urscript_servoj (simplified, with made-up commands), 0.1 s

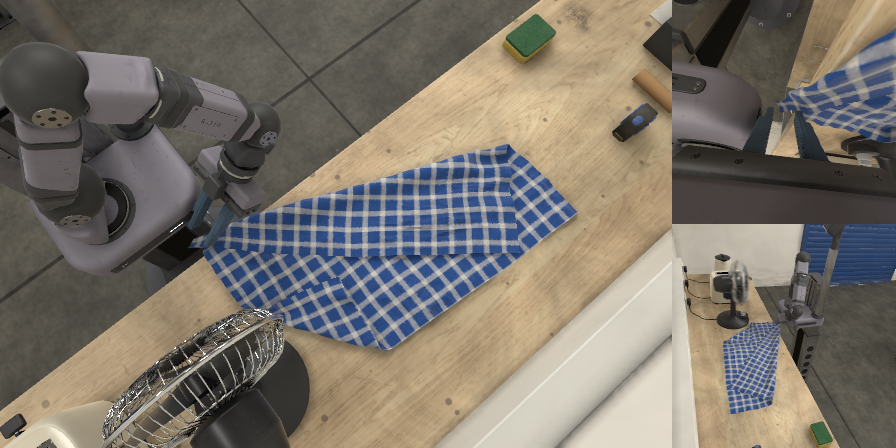R joints -68 17 126 -18 77 164, 197 124 22, 4 -67 -74, 100 7 0, 36. Torso joints 755. Camera 536 183 926, -20 16 -97, 63 78 0
servoj([-1.1847, 0.2977, 2.1942, -0.3072, 1.3483, 2.8635])
rq_move(183)
set_torso([0.755])

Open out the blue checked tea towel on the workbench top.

servoj([-1.1874, 0.2893, 2.1816, -0.3041, 1.3687, 2.8586])
